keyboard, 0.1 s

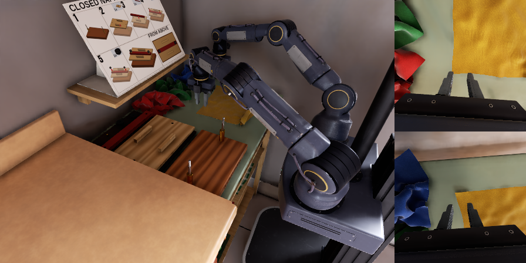R 117 619 1269, 0 100 0, 89 0 -45, 30. L 29 618 1019, 4 100 9, 89 0 -45, 29. Base. Camera 680, 1 61 79, 100 -1 0

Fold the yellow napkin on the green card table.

R> d1 f5 w1 L> f5
